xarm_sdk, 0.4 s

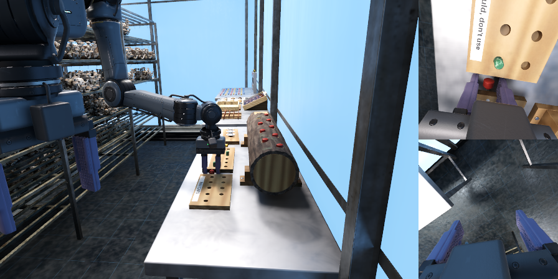R 547 -304 232, 0 0 -100, 0 -100 0, 94. L 418 294 13, -1 0 -100, 92 39 -1, 34. Base. Camera 860 -460 381, -49 83 -28, 86 50 -4
right.set_servo_cartesian([546.6, -304.4, 231.8, 180.0, 0.0, 0.0])
right.set_gripper_position(850)
left.set_servo_cartesian([417.8, 293.8, 13.3, -179.5, -0.4, 112.9])
left.set_gripper_position(305)
base.move(0.0, 0.0, 0.0)

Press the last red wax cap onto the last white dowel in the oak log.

right.set_servo_cartesian([546.4, -304.1, 231.7, 180.0, 0.0, 0.0])
left.set_servo_cartesian([417.7, 293.8, 13.3, -180.0, -0.5, 112.9])
left.set_gripper_position(0)
